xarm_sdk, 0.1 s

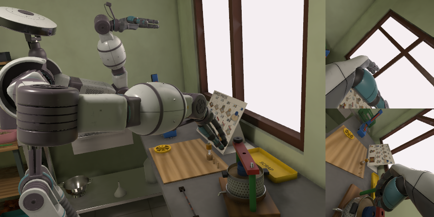R 629 -460 228, 44 -17 -88, 57 81 13, 24, tips 22 35 153, 34 76 155, 9 83 155. L 610 95 721, 71 -69 -17, -69 -72 3, 119, tips 21 14 152, 30 -130 154, 6 -130 154. Base. Camera 109 -1245 631, 35 90 -26, 92 -38 -11
right.set_servo_cartesian([629.4, -460.1, 228.5, 171.6, 27.4, 140.8])
right.set_gripper_position(173)
right.move_thumb(22.2, 34.9, 153.2)
right.move_index(33.7, 76.2, 154.7)
right.move_middle(9.2, 82.9, 154.6)
left.set_servo_cartesian([609.9, 94.7, 720.5, 171.1, -80.0, -35.0])
left.set_gripper_position(850)
left.move_thumb(21.4, 13.5, 151.9)
left.move_index(29.9, -129.6, 153.6)
left.move_middle(5.8, -130.1, 154.5)
base.move(0.0, 0.0, 0.0)

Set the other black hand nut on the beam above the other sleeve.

right.set_servo_cartesian([637.1, -494.9, 244.3, 177.3, 24.3, 148.9])
right.set_gripper_position(69)
right.move_thumb(23.2, 52.0, 148.8)
right.move_index(32.4, 68.4, 152.4)
right.move_middle(8.6, 74.4, 151.6)
left.set_servo_cartesian([610.2, 94.7, 720.5, 171.1, -80.0, -35.0])
left.move_index(29.9, -129.5, 153.6)
left.move_middle(5.8, -130.0, 154.5)
base.move(-0.1, 0.1, 0.0)
